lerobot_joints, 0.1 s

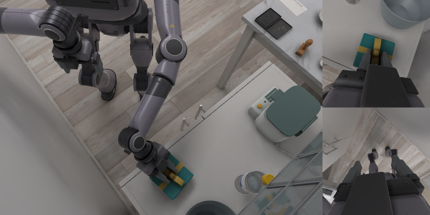R joints 98 0 -79 81 -83 102 -98, 401 44 219, 0 0 -100, 0 -100 0, 94. L joints 77 15 -78 37 -144 80 -93, 676 342 63, 32 56 -77, 87 -49 1, 33. Torso joints 338. Camera 755 316 873, -36 -3 -93, -10 100 1
{"right_j1.pos": 98.3, "right_j2.pos": 0.1, "right_j3.pos": -79.1, "right_j4.pos": 80.9, "right_j5.pos": -83.3, "right_j6.pos": 102.0, "right_j7.pos": -97.7, "right_grip.pos": 100, "left_j1.pos": 76.7, "left_j2.pos": 15.3, "left_j3.pos": -78.1, "left_j4.pos": 36.7, "left_j5.pos": -144.1, "left_j6.pos": 80.2, "left_j7.pos": -92.8, "left_grip.pos": 35, "t1.pos": 337.8}

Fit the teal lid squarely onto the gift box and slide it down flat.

{"right_j1.pos": 98.3, "right_j2.pos": 0.0, "right_j3.pos": -79.1, "right_j4.pos": 80.9, "right_j5.pos": -83.3, "right_j6.pos": 102.0, "right_j7.pos": -97.7, "right_grip.pos": 100, "left_j1.pos": 77.1, "left_j2.pos": 15.9, "left_j3.pos": -77.8, "left_j4.pos": 38.0, "left_j5.pos": -143.5, "left_j6.pos": 81.3, "left_j7.pos": -93.0, "left_grip.pos": 49, "t1.pos": 337.8}
